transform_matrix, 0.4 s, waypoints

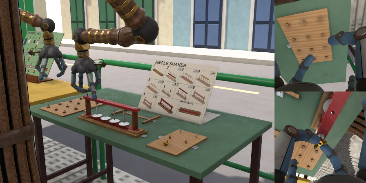R 423 100 137, 6 0 -100, -92 38 -6, 9, tips 0 -14 163, 121 0 174, -1 15 162, -121 0 175. L 424 413 181, 0 0 -100, -57 82 0, 55, tips 0 38 168, 146 0 157, 0 -37 168, -146 0 157. Base. Camera -557 -1135 520, 72 65 -24, 67 -74 -2
right matrix: -0.382 -0.922 0.062 0.423 -0.924 0.382 0.000 0.100 -0.023 -0.058 -0.998 0.137; gripper: 0.009; thumb: 0.000 -0.014 0.163; index: 0.121 0.000 0.174; middle: -0.001 0.015 0.162; ring: -0.121 0.000 0.175
left matrix: -0.822 -0.569 0.000 0.424 -0.569 0.822 -0.001 0.413 0.001 -0.001 -1.000 0.181; gripper: 0.055; thumb: 0.000 0.038 0.168; index: 0.146 0.000 0.157; middle: 0.000 -0.037 0.168; ring: -0.146 0.000 0.157
base: 0.000 0.000 0.000

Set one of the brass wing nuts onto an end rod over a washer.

right matrix: -0.381 -0.922 0.068 0.422 -0.924 0.382 0.000 0.100 -0.026 -0.063 -0.998 0.127; gripper: 0.000; thumb: 0.000 -0.011 0.161; index: 0.122 0.000 0.174; middle: -0.001 0.010 0.159; ring: -0.122 0.000 0.175
left matrix: -0.822 -0.569 -0.003 0.423 -0.569 0.822 0.001 0.413 0.002 0.003 -1.000 0.182; thumb: 0.000 0.037 0.168; index: 0.147 0.000 0.157
